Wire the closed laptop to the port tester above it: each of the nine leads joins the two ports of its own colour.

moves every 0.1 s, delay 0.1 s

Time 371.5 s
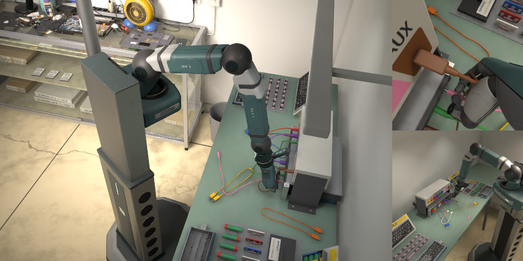C544 R587801492551574544478560423000t517536606i519555609m507545563e534663504

R506500499
R506500498i506477482
R507499497m500500499
R508499497
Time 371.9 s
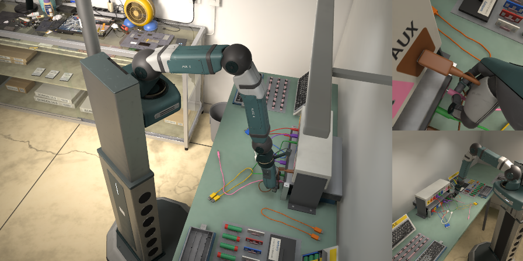C544 R588801491551574544478560423000t517537606i519554609m507545563e535664505

R509499497500500500500
R509499497
Rt505524483i506477481
hold
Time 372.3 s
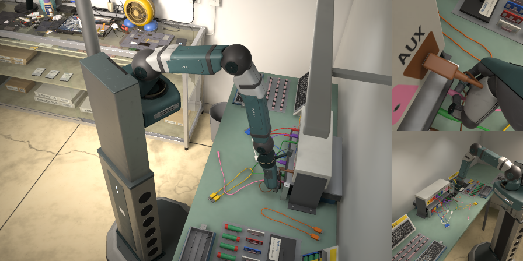C544 R588801491551574544478560423000t516537606i519554609m507545563e535664505

hold
hold
R506500498t504522485i505479483m500500501
R505500498t503511494i503490491m500499505
R503500499t502498500i500505498m500498506
